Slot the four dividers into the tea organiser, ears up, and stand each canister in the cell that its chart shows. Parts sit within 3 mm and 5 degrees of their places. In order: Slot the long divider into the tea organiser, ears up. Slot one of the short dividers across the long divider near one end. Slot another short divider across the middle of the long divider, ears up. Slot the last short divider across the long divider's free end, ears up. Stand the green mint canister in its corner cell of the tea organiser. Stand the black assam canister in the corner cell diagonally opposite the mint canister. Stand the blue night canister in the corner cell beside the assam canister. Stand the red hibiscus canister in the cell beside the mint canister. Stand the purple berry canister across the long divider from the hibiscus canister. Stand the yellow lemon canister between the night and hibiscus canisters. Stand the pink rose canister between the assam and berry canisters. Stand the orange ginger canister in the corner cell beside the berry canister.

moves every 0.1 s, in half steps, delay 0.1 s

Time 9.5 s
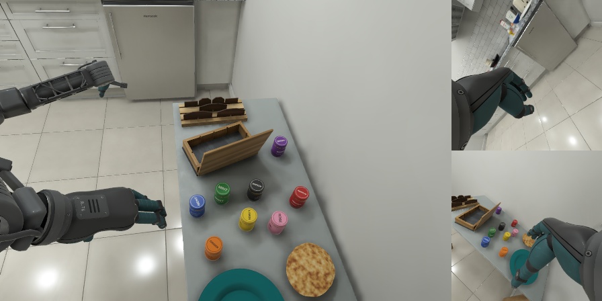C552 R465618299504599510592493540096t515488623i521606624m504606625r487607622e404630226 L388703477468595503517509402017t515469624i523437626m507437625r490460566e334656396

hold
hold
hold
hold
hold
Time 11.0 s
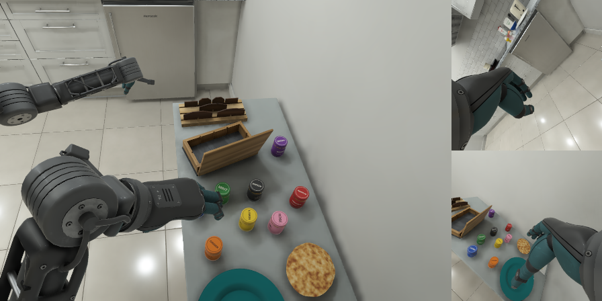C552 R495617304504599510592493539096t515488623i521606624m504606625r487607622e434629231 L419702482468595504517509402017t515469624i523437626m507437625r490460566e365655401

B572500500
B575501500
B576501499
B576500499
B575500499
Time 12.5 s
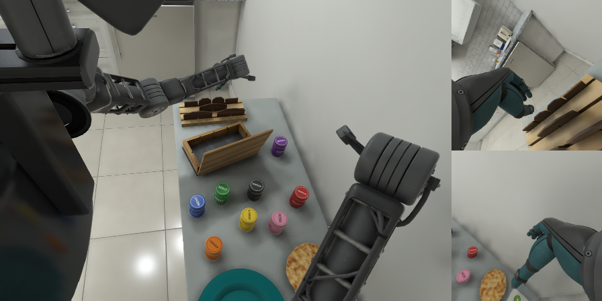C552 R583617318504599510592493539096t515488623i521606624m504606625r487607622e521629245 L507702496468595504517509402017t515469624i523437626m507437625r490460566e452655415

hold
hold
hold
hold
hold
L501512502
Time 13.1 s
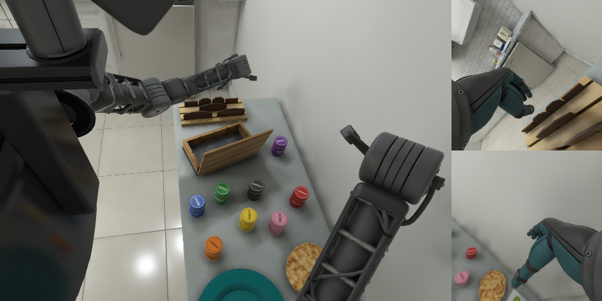C552 R583617318504599510592493539096t515488623i521606624m504606625r487607622e522629245 L508702496468595504517509402017t515469624i523437626m507437625r490460566e453655415

L499528503
L501550504
L502566506
L502564503
L501554502
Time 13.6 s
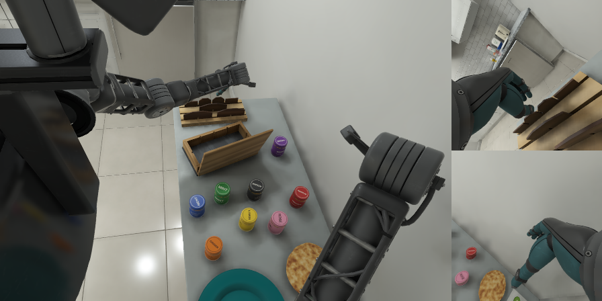C552 R583617318504599510592493539096t515488623i521606624m504606625r487607622e522629245 L508714497468595503517509402017t515469624i523437626m507437625r490460566e457654414

L501542502
L500538500500502500500t500495500i500506500m500505500
L502532499
L499528498i500507499m500505500
L500516500t500496500i500507499m500505500
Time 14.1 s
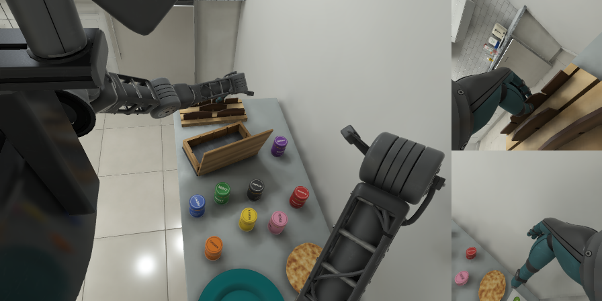C552 R583617318504599510592493539096t515488623i521606624m504606625r487607622e522629245 L508723497468595503516509402007t515465624i523443626m507442625r490460566e461652413

Lt500496500i500506500m500505500
Lm500505500
Li499502499m500501499
Lt501490496i499505497m499503497r500500498
Lt502483493i498507496m499506496r500500497
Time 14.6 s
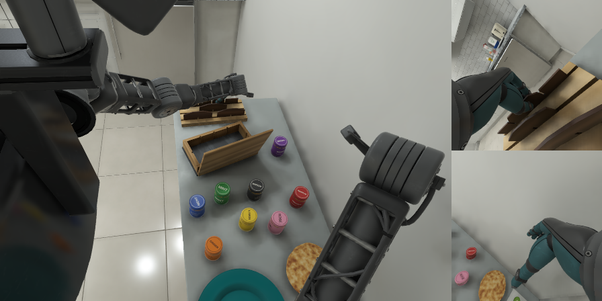C552 R583617318504599510592493539096t515488623i521606624m504606625r487607622e522629245 L508724497468595504516509402002t515463625i524447626m507446625r490460566e462652413

Lt502482493i498509496m499507497r500500497
Lr500500497
Lt502484494i498510496r500500497
Lm500507496r500500497
Lr500500497
L500492500
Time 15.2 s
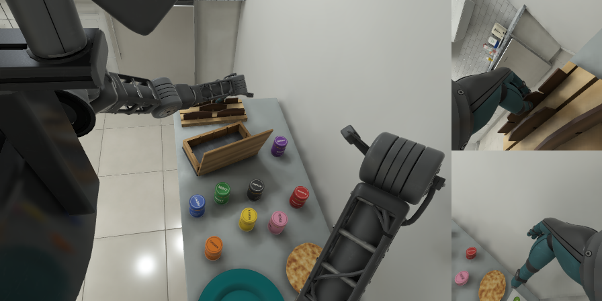C552 R583617318504599510592493539096t515488623i521606624m504606625r487607622e522629245 L508724497468595504516509402000t515461624i524447625m506447625r490460561e462652413

L500480500m499507497r500499497
L501470502499502498500
L500464500499508498500
L499460496496518498500r500499499
L498458489495530496500
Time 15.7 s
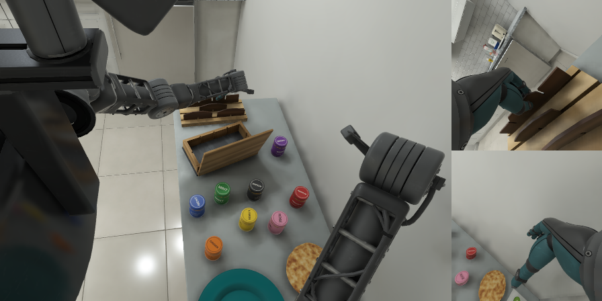C552 R583617318504599510592493539096t515488623i521606624m504606625r487607622e522629245 L508718497469595504513509401000t516461624i524447625m506447625r490459557e455655414

L499458484494536495500
L498458480494540495500r500499499
L500462476493540493500
L501466473491540494500
L500468471491540494500
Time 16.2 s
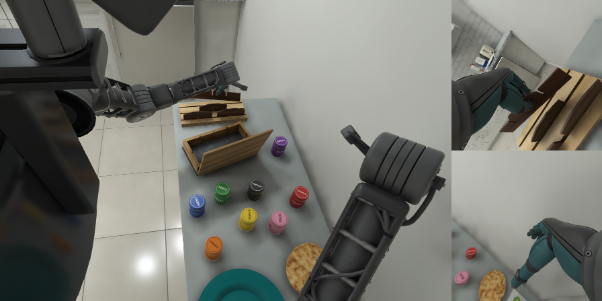C552 R583617318504599510592493539096t515488623i521606624m504606625r487607622e522629245 L508708492475597509481504402000t516461624i524448625m506447625r490457556e436661414

L500470468494540495500
L499472467493540493500e439498506
L499476467491540494500
L499476467491540494500
L501480466494540495500
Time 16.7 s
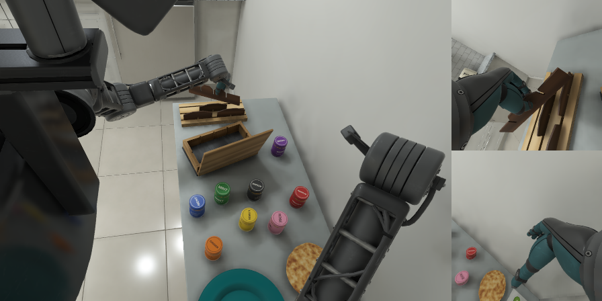C552 R583617318504599510592493539096t515488623i521606624m504606625r487607622e522629245 L508701484483598510448500415000t516461624i524448625m506447625r490457556e422661415

L498482462494540495500
L498484462493540493500
L499484464491540494500
L499488464491540494500
L498488462494540495500
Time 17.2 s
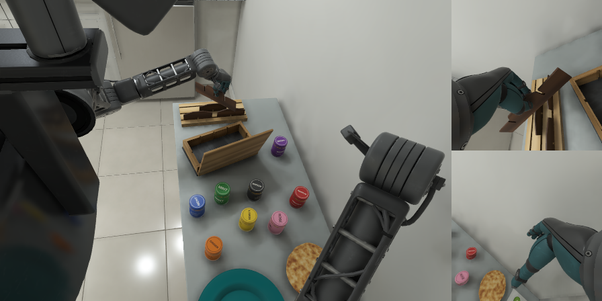C552 R583617318504599510592493539096t515488623i521606624m504606625r487607622e522629245 L509697474492599509422499438000t516461624i524448625m506447625r490457556e411659415

L497490461494540495500
L497492461494540495500
L498494462493540493500
L498496462495540493500
L497498461499542496500
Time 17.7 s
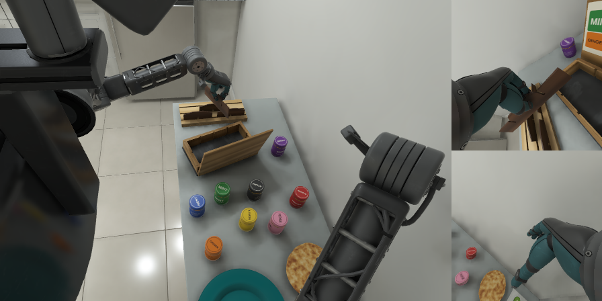C552 R583617318504599510592493539096t515488623i521606624m504606625r487607622e522629245 L508695465500600506405502468000t515461624i524448625m506447625r490457556e404656415

L497500461504542495500
L499500460505540494500
L498502458505540494500
L496504459507540495500i497510496m500506497
L495506462507540495500
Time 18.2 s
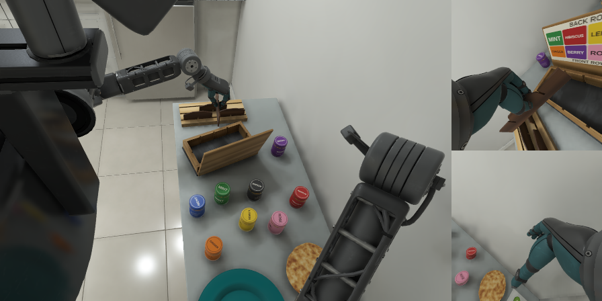C552 R583617318504599510592493539096t515488623i521606624m504606625r487607622e522629245 L508695454507599509400507503000t515461624i524448625m506447625r490457556e399655415

L495506462505540494500
L495508462504542495500
L495510462504542495500
L497512463507542495500
L497514463507540495500
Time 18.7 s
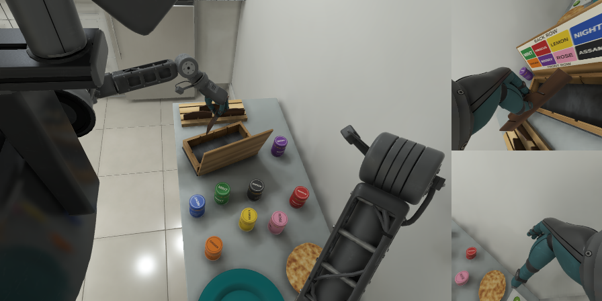C552 R583617318504599510592493539096t515488623i521606624m504606625r487607622e522629245 L507696446514598511407510534000t515461624i524448625m507447625r490457556e397654415

L497516463505540494500
L495516465505540494500
L496518466505542494500
L494520467507542495500
L495520472507540495500
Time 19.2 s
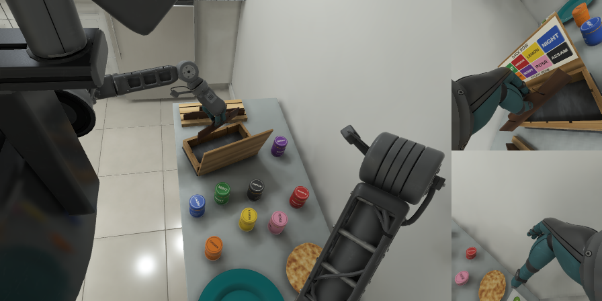C552 R583617318504599510592493539096t515488623i521606624m504606625r487607622e522629245 L507701436524597510427511568000t515461624i524448625m507447625r490457556e398653416

L495522472504540495500
L496522476504538495500
L497522482504534495500
L499518488505526497500
L498514494502516499500
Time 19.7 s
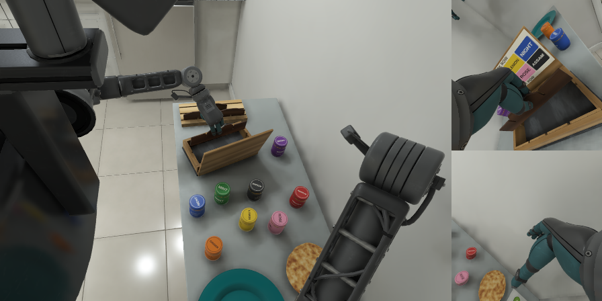C552 R583617318504599510592493539096t515488623i521606624m504606625r487607622e522629245 L506705430530595506450510586000t515461624i524448625m507447625r490457556e400654417

L498510497
L499504498500502500500
hold
hold
hold
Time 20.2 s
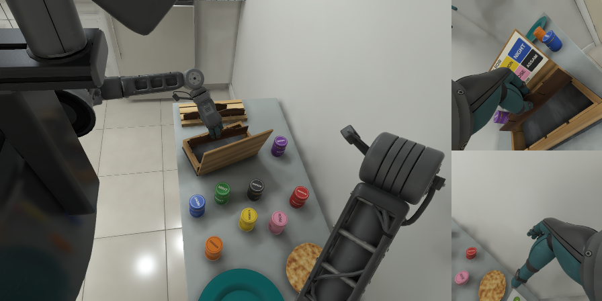C552 R583617318504599510592493539096t515488623i521606624m504606625r487607622e522629245 L506708429531595505457509590000t515461624i524448625m507447625r490457556e401654417

L500500500502498499500
L502502499501496497500
L505504497501494494500
L505504494500494493500
L504504495501496494500i497511495
L502502496501496497500
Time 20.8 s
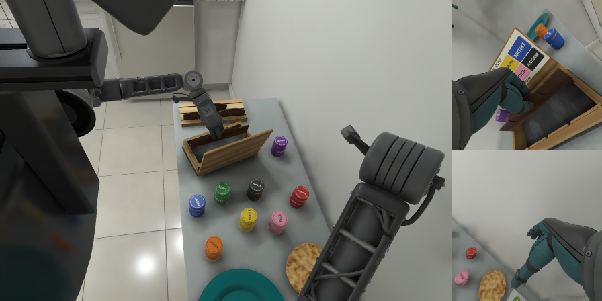C552 R583617318504599510592493539096t515488623i521606624m504606625r487607622e522629245 L507708429534594507454510588000t515461624i524448625m507447625r490457556e400655415

hold
hold
L500502500
hold
hold
